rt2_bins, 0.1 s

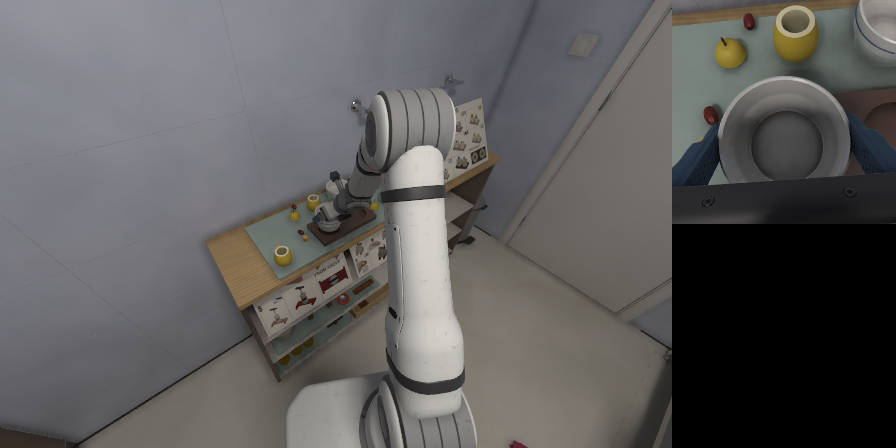R 675 55 892, 56 30 -77, 46 -89 -1, 99. Camera 5 137 1502, 71 -11 -70, -16 -99 0

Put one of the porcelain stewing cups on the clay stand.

0 128 129 124 127 129 128 43
